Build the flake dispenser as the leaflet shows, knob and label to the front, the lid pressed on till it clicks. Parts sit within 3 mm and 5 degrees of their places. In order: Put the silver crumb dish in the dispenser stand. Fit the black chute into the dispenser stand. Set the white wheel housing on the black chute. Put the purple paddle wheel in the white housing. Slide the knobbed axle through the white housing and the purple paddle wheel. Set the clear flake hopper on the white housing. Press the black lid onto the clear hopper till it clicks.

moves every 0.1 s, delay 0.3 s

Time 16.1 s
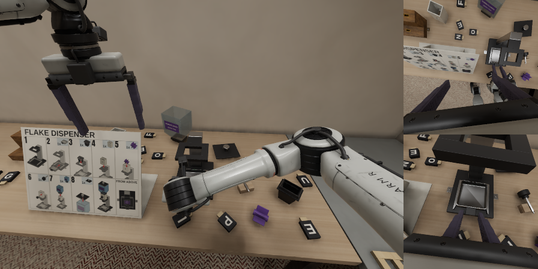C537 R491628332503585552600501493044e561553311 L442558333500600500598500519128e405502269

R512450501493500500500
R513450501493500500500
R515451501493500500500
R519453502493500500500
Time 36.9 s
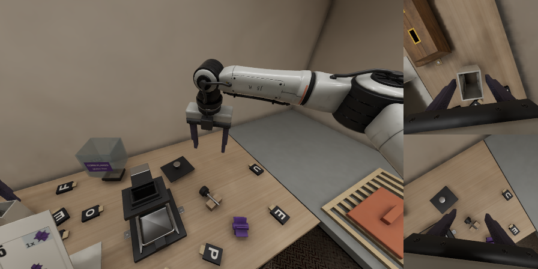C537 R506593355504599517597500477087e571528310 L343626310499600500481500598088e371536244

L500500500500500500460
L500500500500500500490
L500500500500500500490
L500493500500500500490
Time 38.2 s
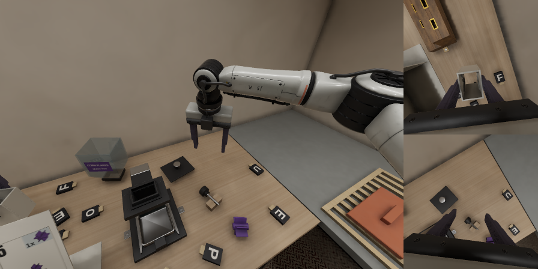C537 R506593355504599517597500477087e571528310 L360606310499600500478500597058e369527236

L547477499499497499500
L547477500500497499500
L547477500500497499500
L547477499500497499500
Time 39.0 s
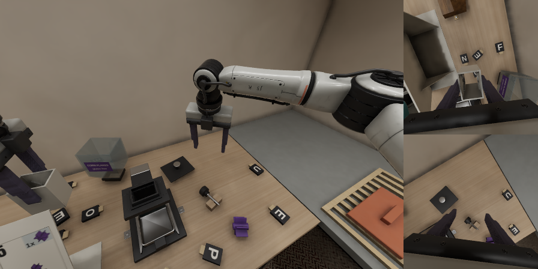C537 R506593355504599517597500477087e571528310 L401586309499600500469499595058e372518240

L546477499e517481516
L546478499500497499500e519482518
L547479500500497499500e522481519
L548480500500497500500
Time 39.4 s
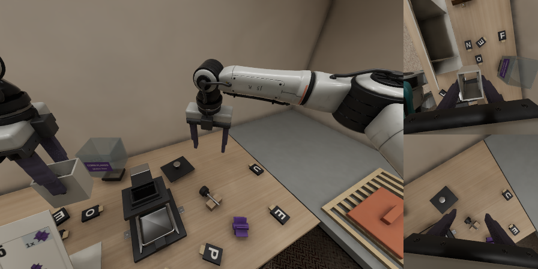C537 R506593355504599517597500477087e571528310 L421576309499600500464500593058e379510247

L549481499500497500500
L550485499500497499500
L548492500500497499500
L545502500500497499500e529490518
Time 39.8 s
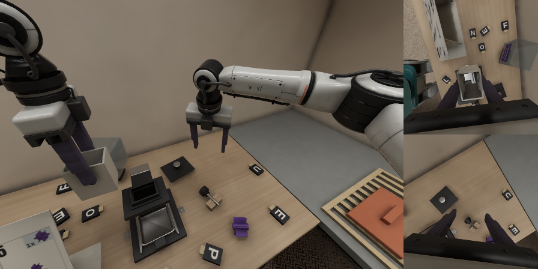C537 R506593355504599517597500477087e571528310 L442567309499600500460500591058e390502256

L535510499
L517514500501499500500
L504513500
L500508500
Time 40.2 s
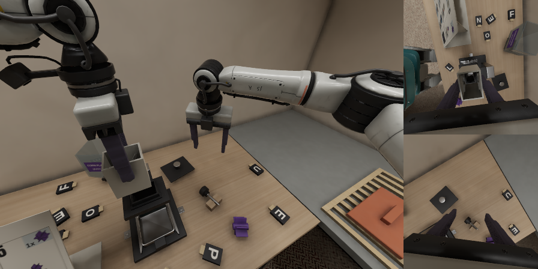C537 R506593355504599517597500477087e571528310 L461567308499600499456500590058e401498263

hold
R500500500
hold
hold
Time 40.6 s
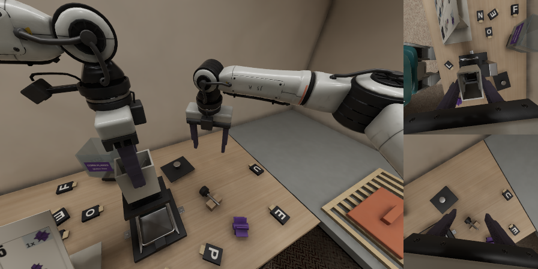C537 R506593355504599517597500477087e571528310 L462571308499600500456500590058e402499265

L499503500
L499506500
L499508500
L499507500499499500500
L500506501
L500504501500500500500
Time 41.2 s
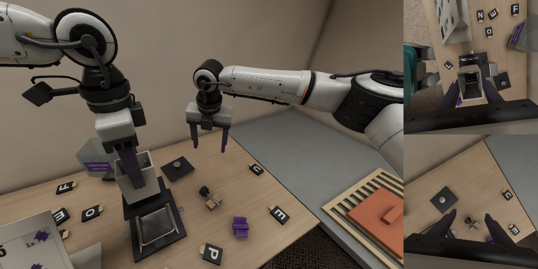C537 R506593355504599517597500477087e571528310 L462573308499600500456500590058e401500265

L499503500
hold
L499503499
L499503498
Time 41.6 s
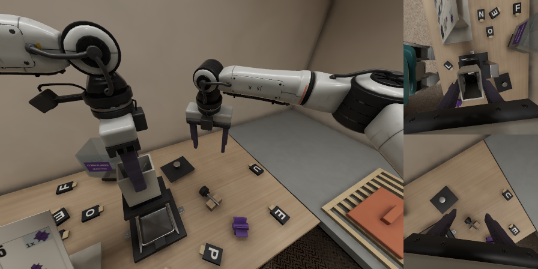C537 R506593355504599517597500477087e571528310 L462575309500600499455500589058e401501265

L500504498
L501505499
L501503501
L500504501
L499504500
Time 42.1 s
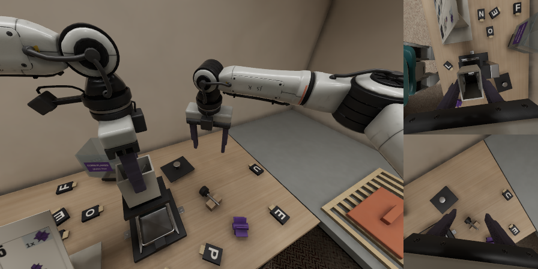C537 R506593355504599517597500477087e571528310 L462576308499600500455500589058e401501266

hold
hold
hold
L500502500500500500520
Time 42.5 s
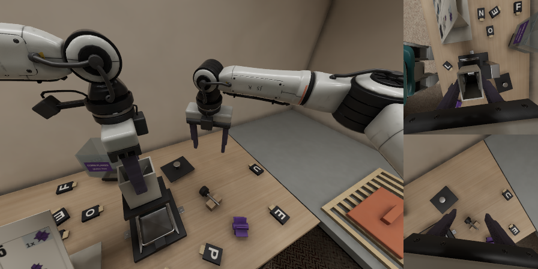C537 R506593355504599517597500477087e571528310 L462577309499600500455500589058e401501266

L500501500
hold
hold
L500500500
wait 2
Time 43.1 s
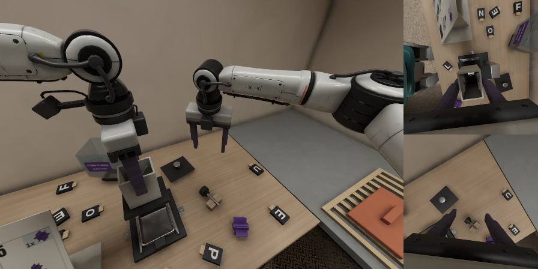C537 R506593355504599517597500477087e571528310 L462577308499600500455500589078e401501266

hold
R503501495500504500467 L500487500
R506503489499509500500 L500473500
R509505482498514501500 L500464500
R511506478498517501500 L498463500499501500500
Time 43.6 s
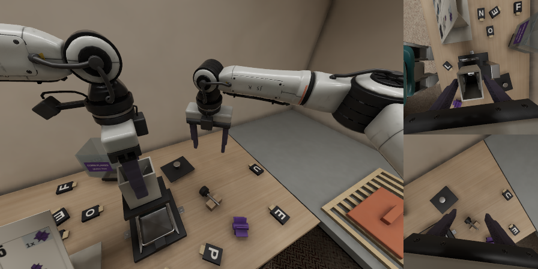C537 R507593354504599517597500475087e572528310 L462575308499600500455500589078e401501265

R513507476498518501500 L485472499499505501500e497491490
R513507476497519501500 L470487499499510503500
R512507476497519501500 L458503499498514504500
R511507476497519501500 L452516499498516505500
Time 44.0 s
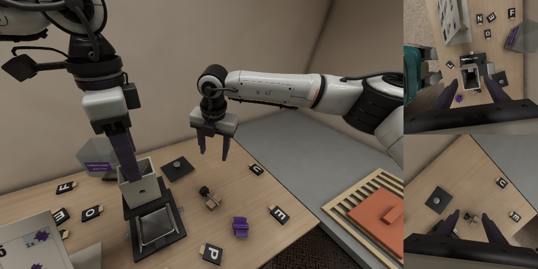C537 R511595346506599513588501453054e577528309 L459561308499600499458500591078e401496262

R512507476497519501500 L450522499499516505500
R512506476498519502500 L450521498499516505500e475514484
R512506476498519502500 L451521498499516505500
R511506476498519502500 L451520499500517505500
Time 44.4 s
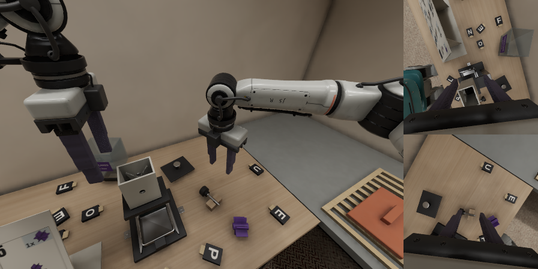C537 R517599335507599507571500429054e583530307 L440566308493600499480500598078e391502257

R511507476498519502500 L450521500500517506500
R511507476498519502500 L450521500500516506500
R512507476499519502500e517500492 L451521500501516505500e481516478
R511506476499519502500 L452521500501516505500e482515476
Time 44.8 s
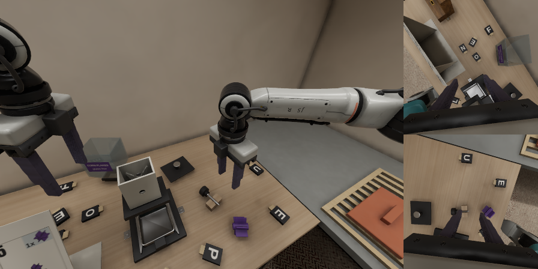C537 R522601324506600504548500412054e591532305 L418575307485599501505500600078e380509249

R511506476499519502500 L451520500501516505500e483516475
R511508477499518502500 L451520500501517505500
R511515479499517502500 L453520500502516505500
R509521481499516502500 L457518500502515505500
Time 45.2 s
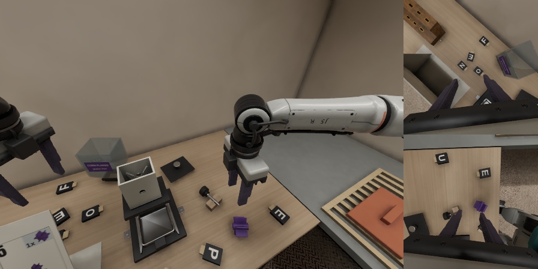C537 R527604314503600501520501402054e599532301 L396584307479598506529500596078e372517239

R506522488499510502500 L467514500502511504500
R502519495500504501500 L479509501501507502500
R501512499 L490504501501504501500
R500505500
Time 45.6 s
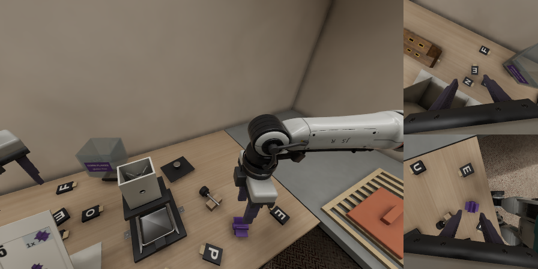C537 R530612306500600500499500400054e605537297 L378592307475596514549500587078e367525228

L500500500500500501500
hold
hold
hold
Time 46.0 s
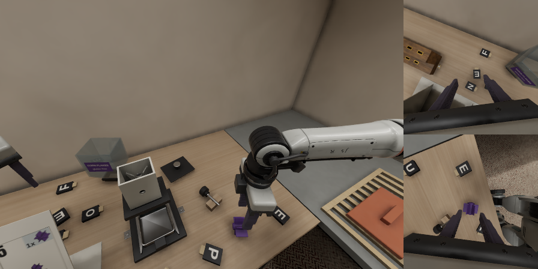C537 R531615306500600500498500400054e605538297 L375593308475596515552500586078e366526227

R500510500
R500521501499499499500
R500527501
R500527500
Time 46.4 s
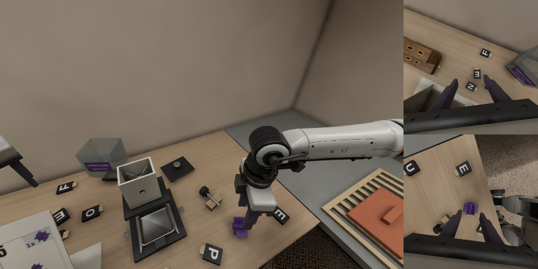C537 R531617306500600500498500400054e605539298 L375593308474595515552500586078e366526227

R500522499
R500516500
R500510501
R500504501
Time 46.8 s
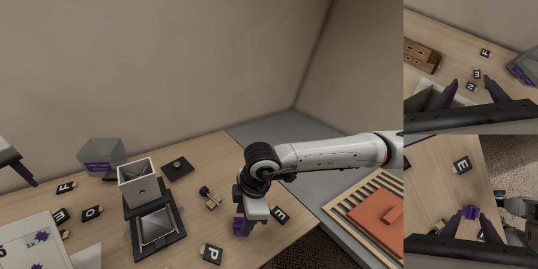C537 R531628306501600499499499400054e603544298 L375593307474595515552500586078e366526227

hold
hold
R500500499500500501460
R500500500500500500460
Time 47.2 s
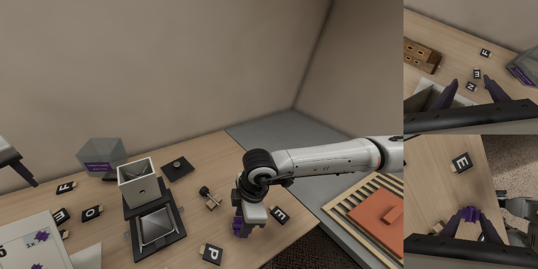C537 R531631306501600499499499400054e603546298 L375593308474595515552500586078e366526227

R500500500500500500460
hold
R500500500500500500467
hold
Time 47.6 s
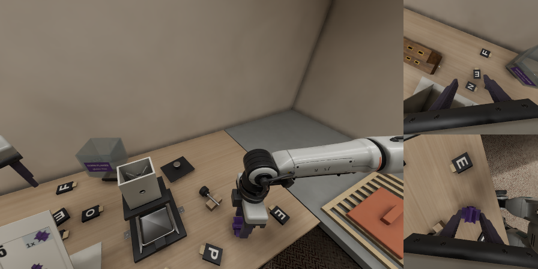C537 R531631306500600499499499400033e603546298 L375593308474595515552500586078e366526227

R500493500
R500481500e501488500
R497469500500502500500
R493461500500505500500
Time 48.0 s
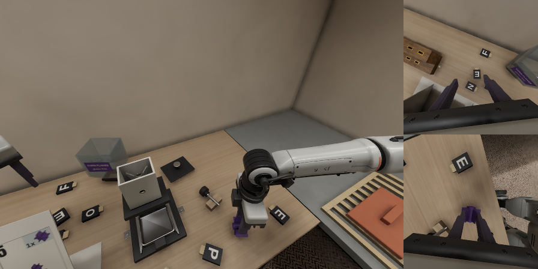C537 R531630306500600499499499400031e603545298 L375593307474595515552500586078e366526227

R487456500500508500500
R481454501500512500500
R477454501500514500500
R476454500500514500500e476475510
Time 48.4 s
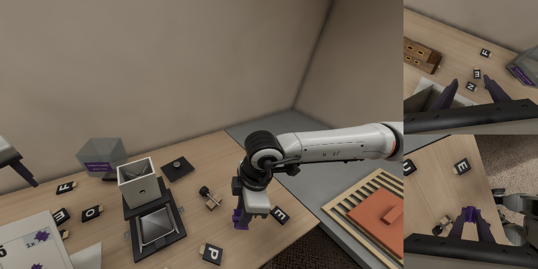C537 R528613306500600500492500400031e602538299 L375593308474595515552500586078e366526227

R477453501500515500500e475473508
R477453501500515500500e476473506
R477454501499514500500e476473504
R477454501500514500500
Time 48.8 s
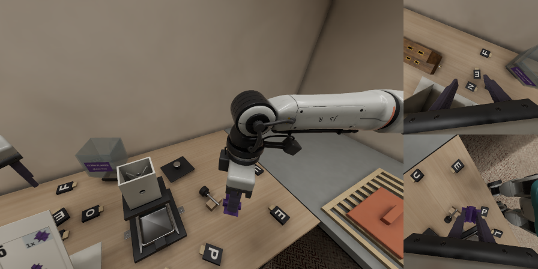C537 R518593307500600500470500405031e592527303 L375593307474595515552500586078e366525227

R476454501500515500500
R474455501500515500500
R471458501500516500500
R467461501500516500500
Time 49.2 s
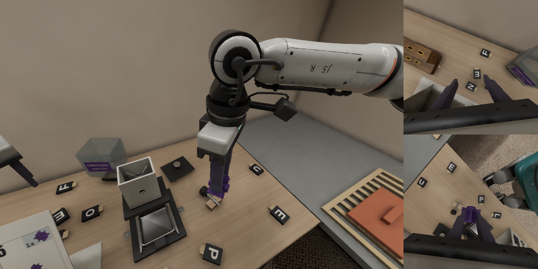C537 R507572307500600499450500414031e581515305 L375593308474595515552500586078e366525227

R462466501501516500500
R457473502501517500500
R452483502500517500500
R449492502500516501500 L500500500
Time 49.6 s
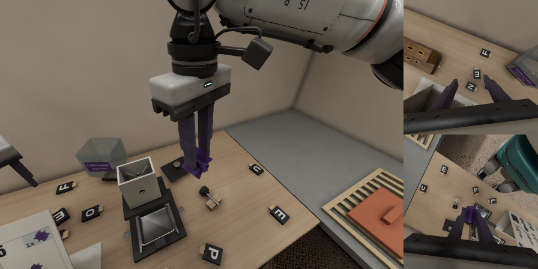C537 R493555307501600499430500428031e565504303 L375593308474595515552500586078e366525227

R450500502501514501500
R453506502501513501500
R465511502501510501500
R483516502
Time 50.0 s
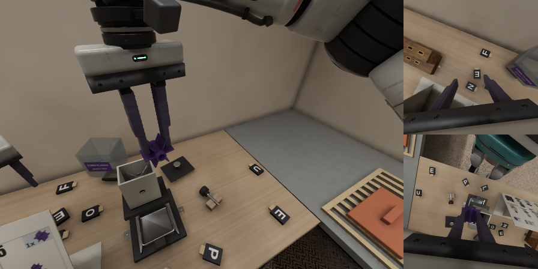C537 R472550308501600499415500447031e543501299 L375593307474595515552500586078e366525227

R496514502
R500508501
R500503500500500500500
hold
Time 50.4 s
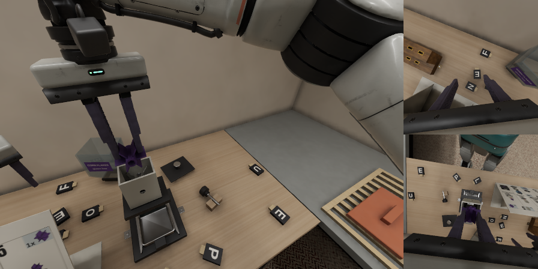C537 R462556308500600500411500455031e535503298 L375593307474595515552500586078e366525227

R500500500
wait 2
R500506499
R500512499
R500515500
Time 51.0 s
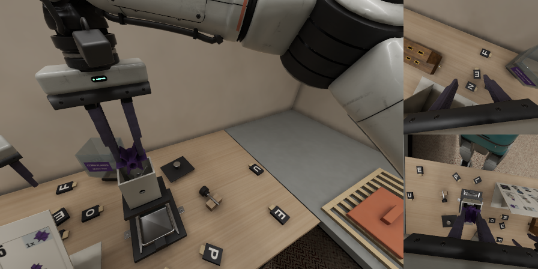C537 R462557308500600500411500455031e535503298 L375593307474595515552500586078e366525227

R500514500499501500500
R500512500
R501510500500500500500
R501507500
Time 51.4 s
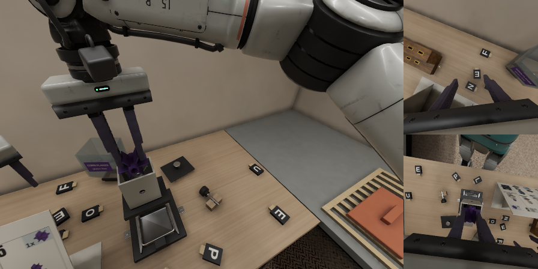C537 R462562308500600499411500455031e535506300 L375593307474595515552500586078e366525227

hold
hold
hold
R499508500
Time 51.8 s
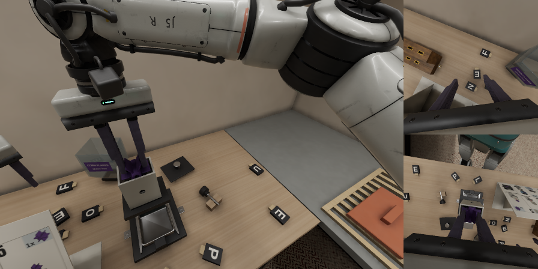C537 R462565308500600499411500455031e536507301 L375593307474595515552500586078e366525227

R499517500
R500520500 L500500500
R500517500
R501514500
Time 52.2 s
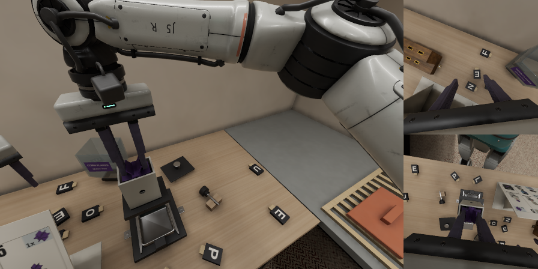C537 R462569308501600499410500455031e536509301 L375593307474595515552500586078e366525227

R500510500e501501501
R500508500
R500507500
R500505500
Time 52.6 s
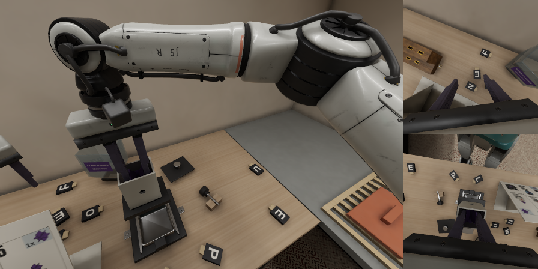C537 R462575308500600499410500455031e537511303 L375593307474595515552500586078e366525227

R500503500
R500502500
hold
hold
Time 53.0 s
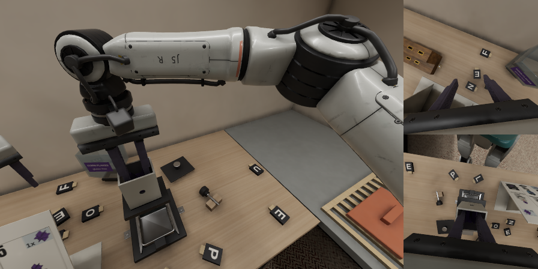C537 R462577308500600499410500455031e537511303 L375593307474595515552500586078e366525227

R500501500500500500510
R500501500500500500508
R500500500
hold
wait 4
